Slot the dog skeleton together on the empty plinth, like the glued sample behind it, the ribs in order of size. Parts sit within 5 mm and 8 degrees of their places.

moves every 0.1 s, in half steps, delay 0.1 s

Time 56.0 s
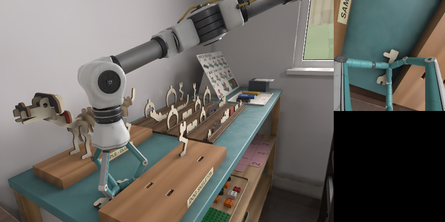C517 R465589366500600499579499439000t500491666i507503666m497501666e529488423

R502472499
R503472498t500500502i499500502m501500502
R503474498t500503502i497499502
R503480498i496499501
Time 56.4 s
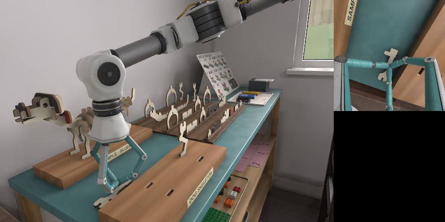C517 R465585366500600499579500439001t500491667i507503667m497501667e529486425

Rt500505500i496498499
Rt500502499i497499498m503499499
Rt500503498i495498497m505498498
Ri495497497m505497497
Rt500503498
R502490499t500502498i497498497m503498498
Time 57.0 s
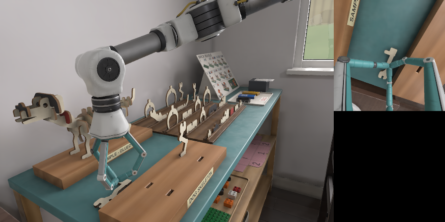C517 R465583366500600499579499439000t500493668i506503669m496502668e528485425

R502478499t500494499i504503498m495503499
R503470498t500485500i513508499m486509500
R503476498t500483500i516510500m482511500
Rt500488500
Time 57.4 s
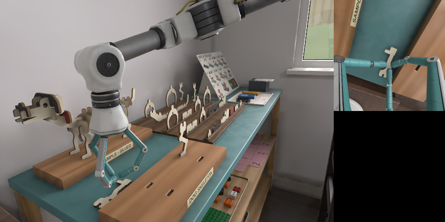C517 R465580366500600499579500439020t500482668i514508667m487507668e528484426

hold
R502496499
hold
hold
R503482500t500505500i496497500m504498500
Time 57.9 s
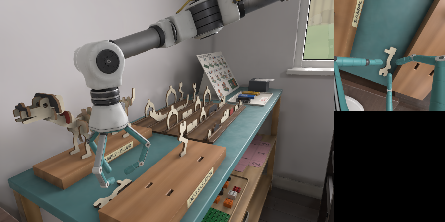C517 R465579366500600499579499439039t500474667i522513668m478513667e528483427

R505468504
R512460519t500505500i496497500m504498500
R521466534t500504500i496498500m504497500
R521486537t500505497i493497497m506496497
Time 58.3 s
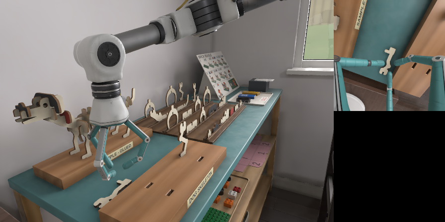C517 R466575368500600499579500439028t500480667i518510668m482511667e528481429

R517508530502500499500t500502500i498499500m501499500
R511514514t500504498i495497498m505498498
Rt500499502i502501502m499501502
R503502500i502501501
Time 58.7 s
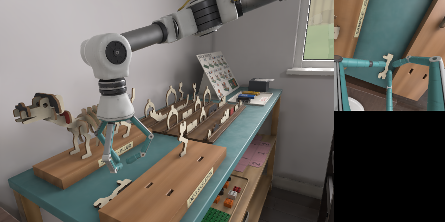C517 R468576372500600500579500439017t500485666i512507666m487508666e529481435

hold
hold
hold
Rt500506506i492495505m508495505
R503498498
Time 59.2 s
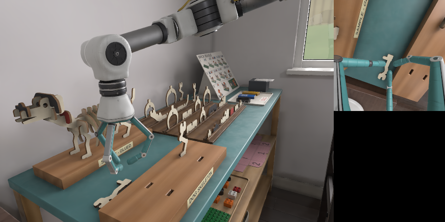C517 R468576373500600500579500439022t500483668i515509668m485509668e529481435

Rt500506505i492495504m508495504
Rt500507505i491495504m508495504
Rt500507505i491495504m509495504
Rt500507504i491495503m509495503
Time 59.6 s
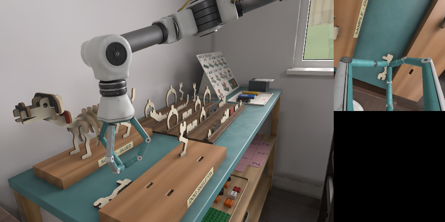C517 R469576373500600500579500439000t500492677i505502676m495502676e529481435

Rt500507504i491496503m509496503
Rt500507504i491496503m509496503
Rt500507504i491496503m509495503
Rt500507504i491495503m509495503
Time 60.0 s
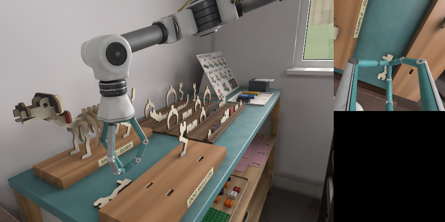C517 R469576373500600500579500439000t500494686i504502685m496502686e529481435

Rt500507504i492496503m507496503
Rt500507503i495498503m505498503
Rt500503504i498499504m502499504
Rt500499504i500500504m500500504
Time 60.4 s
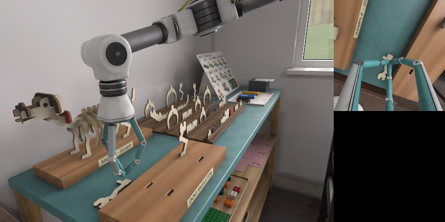C517 R469576373500600500579500439000t500494694i505503693m495503694e529481435

R502500499t500497504i502501504m498501504
R502512499i502501503m498501503
R502524499
R503530498
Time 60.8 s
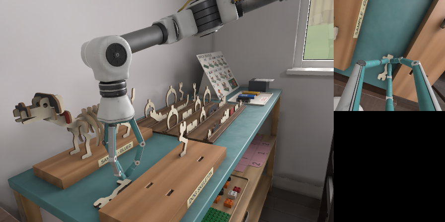C517 R469577373500600500579500439004t500491699i507504699m492504699e529481434

R503526498i500500501
R503518498
R502508499
R496506501
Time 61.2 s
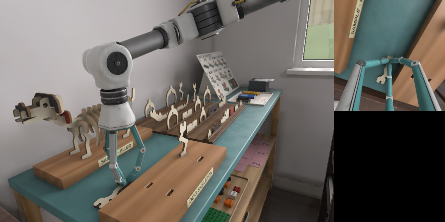C517 R469581373500600500579500439004t500491699i507504699m492504699e529484433

R491506502t500500501m500500501
R486506505i500500501
R485504506
R483506508t500498501i501500501m498500502
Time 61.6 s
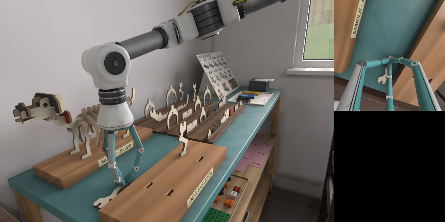C517 R467580373500600500579500439003t500493699i507504699m494504699e529484432

R485506506t500496501m497501502
R485506506
R485506506t500499500i501500500m498500500
R485506506m497500499
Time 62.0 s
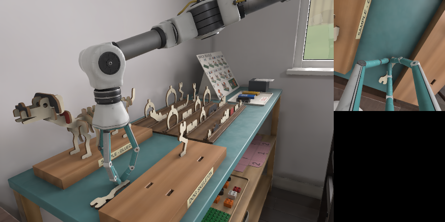C517 R464580374500600500579500439004t500491700i507504700m494504700e529484431

R485506506m495500499
R485504506i502501500m495501500
R486502505i503502501m497501501
R489498506i502500502m502500501
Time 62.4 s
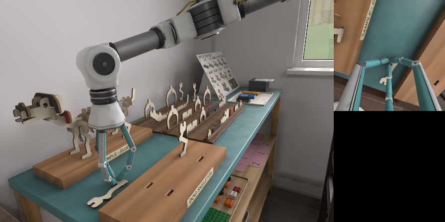C517 R462581375501600500579499439008t500491700i508506699m489505699e529484429

R494490502i502497503
R498472501i501493503m503499500
R500454500i500491501
R502434499i498497499m501500500
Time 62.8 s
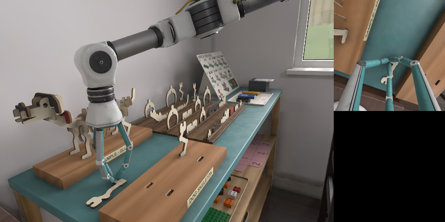C517 R460579376501600500579499439006t500491700i510502702m492504700e528483429

R502428499i498502498
R503442498i499504498
Ri500503499
Ri500502500
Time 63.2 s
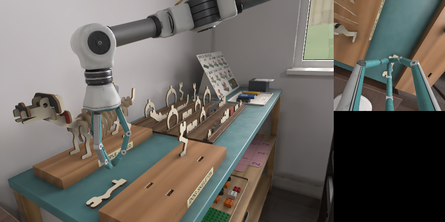C517 R460569376500600500579500439005t500491700i507503699m492504700e527478432

hold
hold
hold
R503480498
R506468491501498502500
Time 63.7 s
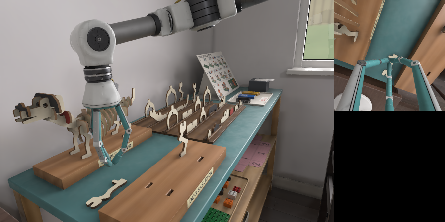C517 R460568376500600500579500439005t500491700i508504700m492504700e527477432

R514478472501492502500
R525502453500486500500
R524526452500486500500
R518534464500490500500
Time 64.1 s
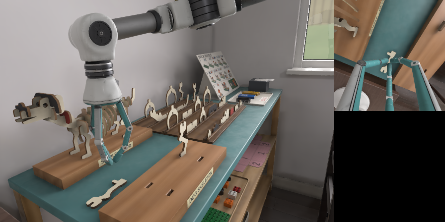C517 R463566372500600500582500443005t500491700i508504700m492504700e527476432

R510528480
hold
hold
hold
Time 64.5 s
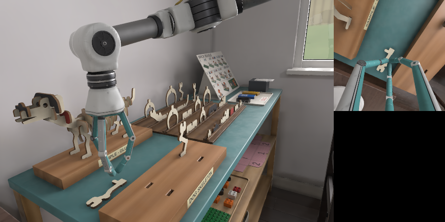C517 R464571368500600500584500445005t500491700i508504700m492504700e527479429

hold
Rt500477501i525514501m475514501
Rt500467500i535520500m465520500
Rt500461499i530517500m470517500
Rt500471499i525514498m475515498
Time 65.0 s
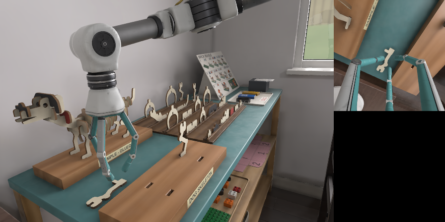C517 R464571368500600500584500445052t500469701i529517701m471516701e527479429

Rt500476499i520512499m481512499
Rt500480499i519511499m481511499
Rt500482500i516509500m484509500
Rt500484500i515509500m485508500
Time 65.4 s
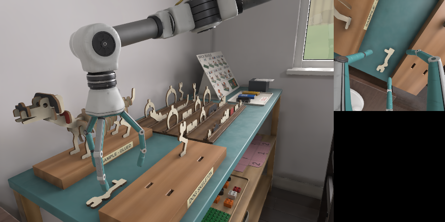C517 R464571368500600500584500445122t500432699i558534700m442534699e527479429

Rt500485500i514508500m486508500
Rt500484500i514508500m486508500
Ri510506500m490506500
Rt500507500i495497500m505497500
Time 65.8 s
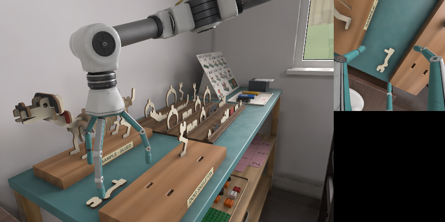C517 R464571368500600500584500445168t500410699i579545700m422545700e527479429

Rt500512500i490494500m510494500
Rt500511500i491495500m510495500
Rt500510500i492495500m508495500
Rt500512500i490495500m510494500
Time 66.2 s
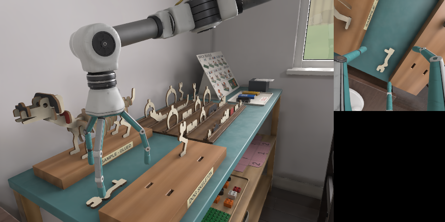C517 R464571369500600500584500445153t500418700i572542700m428541700e527479429

Rt500512500i491495500m510494500
Rt500512500i491495500m510495500
Rt500512500i491494500m510494500
Rt500512500i491494500m510494500
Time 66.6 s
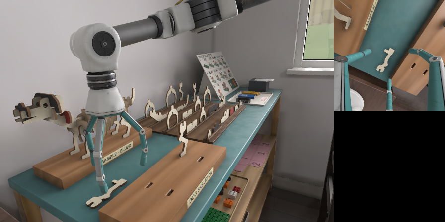C517 R464571368500600500584500445124t500433700i561535700m440534700e527479429

Rt500512500i490494500m510494500
Rt500512500i490495500m510494500
Rt500512500i490495500m510494500
Rt500512489i490494500m510494498
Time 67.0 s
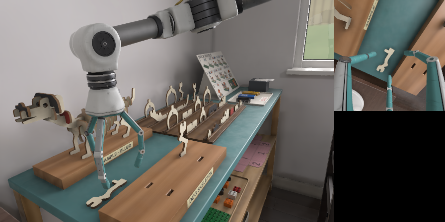C517 R464571368500600500584500445093t500450700i548528700m454527700e527479429

Rt500512478i490494494m510494488
Rt500512471i490494484m510494478
Rt500511480i490494473m510494472
Rt500503491i491495475m509495481
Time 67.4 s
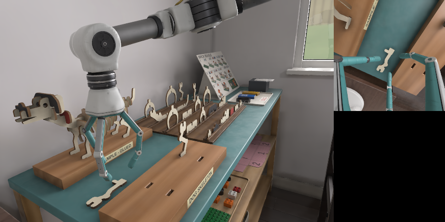C517 R464571368500600500584500445058t500468677i533519692m469518687e527479429

Rt500502498i493496485m502499491
Rt500502500i498499495m502499498
Rt500501500i499500499
Rt500503498i496497498m506497498
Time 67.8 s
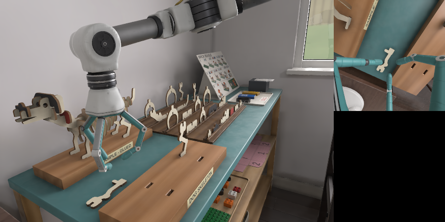C517 R464571368500600500584500445041t500474668i524514667m476513668e527479429

Rt500501500i499500500m501500500
Ri500500501
Rt500499501m498501501
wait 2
R503524498
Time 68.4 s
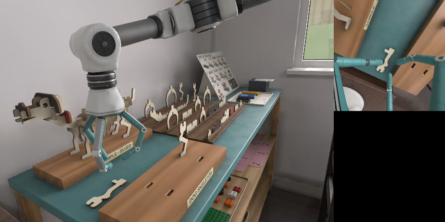C517 R464571368500600500584500445038t500475667i522513668m478513667e527479429

R503548498
R503572498
R502574496
R503556498
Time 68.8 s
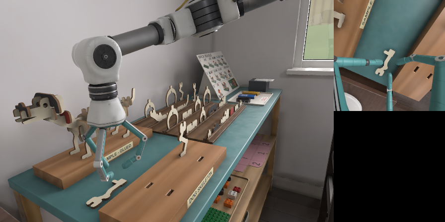C517 R464578368500600500584500445038t500474667i522513668m478513667e528482427

hold
hold
hold
hold
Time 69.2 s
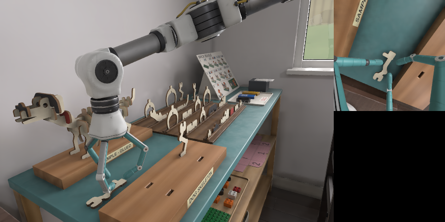C517 R464584368500600500584500445038t500474667i522513668m478513667e528485425

hold
R503508500498498501500
R503518500
R503524500497500500500
R503522500
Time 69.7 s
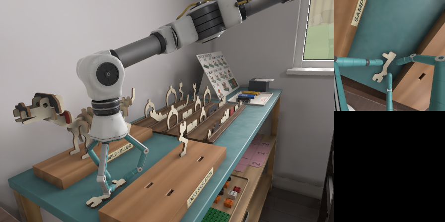C517 R464586369500600499584500446038t500474667i522513668m478513667e529486425

R502518499
R502514499
R502510499
R503506498
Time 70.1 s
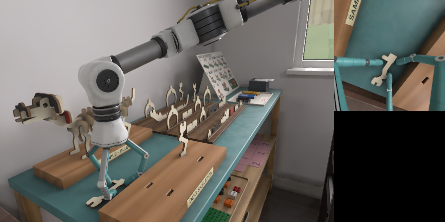C517 R464589369500600499584499446038t500474667i522513668m478513667e529488424

hold
hold
hold
R502500499
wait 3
Rt500504501i495497500m504497500
hold
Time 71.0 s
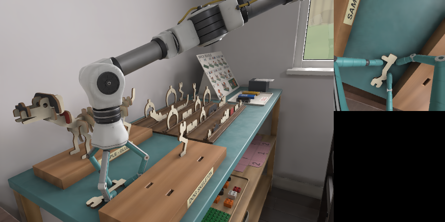C517 R464590369500600499584499446038t500475667i522513668m478513667e529489424

Rt500505500i495497500m504498500
R503500498t500505500i495497500m504498500
Rt500505500i495497500m504498500
Rt500504500i495497499m504498500
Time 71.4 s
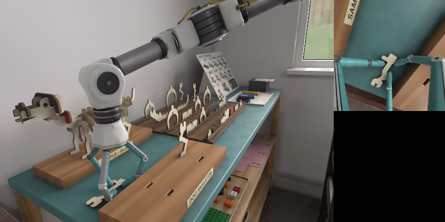C517 R464590369500600499584499446025t500481667i516509668m483510667e529489424

Rt500504500i495497499m504498500
Rt500499500i496497500m504498500
Ri496497500m504497500
Ri500499500m504497500
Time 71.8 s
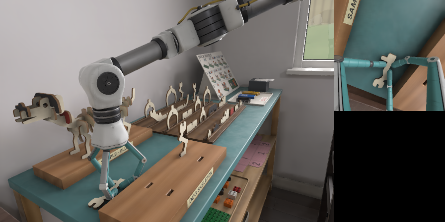C517 R464590369500600499584499446015t500484667i510506667m488508667e529489424

Rm504497500
Ri502501500m504497500
Rm504497500
Rm505497500
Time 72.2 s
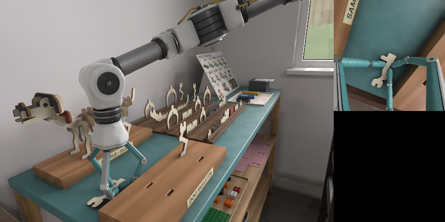C517 R464590369500600499584499446012t500483667i510506667m492505668e529489424

Ri499499499m501499499
Rt500503499i496498498m502497497
Rt500504498i495497497m503497496
Rm504496497
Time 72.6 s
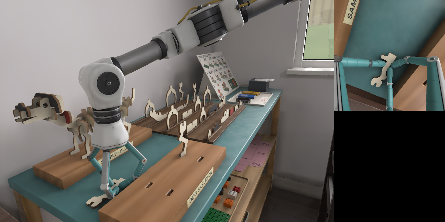C517 R464590369500600499584499446010t500483667i509505667m495504668e529489424

hold
Ri498498500
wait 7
R502492499
R502486499
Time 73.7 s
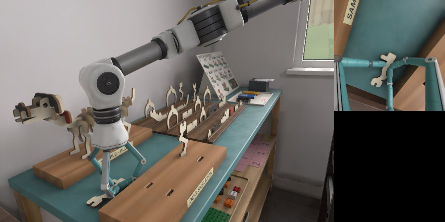C517 R464590369500600499584499446008t500483666i506504666m496504667e529489424

R502480499
R503474498
R503472498
R500472497
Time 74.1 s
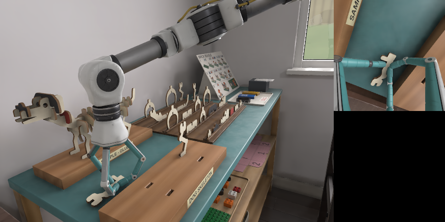C517 R464588369500600499584499446007t500483666i507504666m496504667e529488425

R502472499
R502474499
R502480499
hold
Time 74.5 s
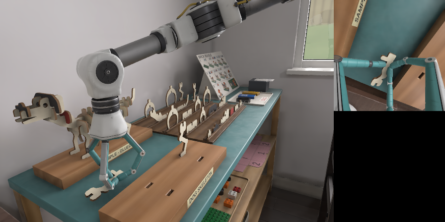C517 R464584369500600499584499446007t500483666i507504666m496504667e529486426

hold
R503496498
hold
hold
R504476499
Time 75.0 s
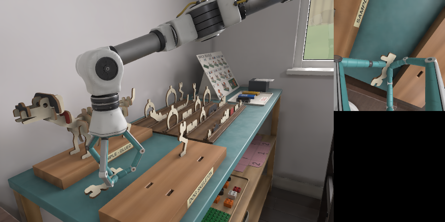C517 R464583369500600499584499446007t500483666i507504666m496504667e528485427

R508454501500498500500
R518438504500486500500
R529438508500474500500
R534448512500462500500
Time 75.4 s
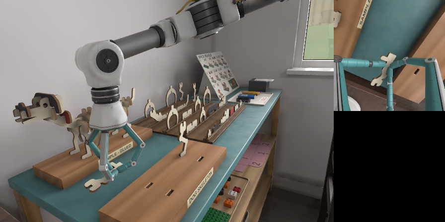C517 R465578369500600499585499447007t500483666i507504666m496504667e528482429

R537458512500454500500
R538468514500450500500
R540472513501448502500
R540476513501448502500
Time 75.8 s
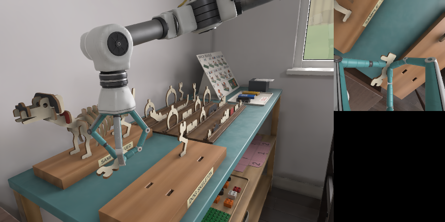C517 R470571371500600498595499468007t500483666i507504666m496504667e529479437

R540478513500448500500
R540480513502448499500
R538482514502448499500
R538484514500448500500
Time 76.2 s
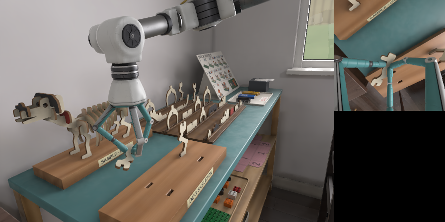C517 R476567374500600499600500496007t500483666i507504666m496504667e530477443

R538484514500448500500
R538484511500448500500
R538486511500448500500
R538486511500448500500
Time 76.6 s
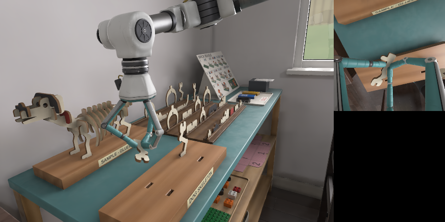C517 R482565376500600499597500524007t500483666i507504666m496504667e532475449

R538488514500448500500
R540486513501448502500
R540488513503448500500
R540488513503448500500
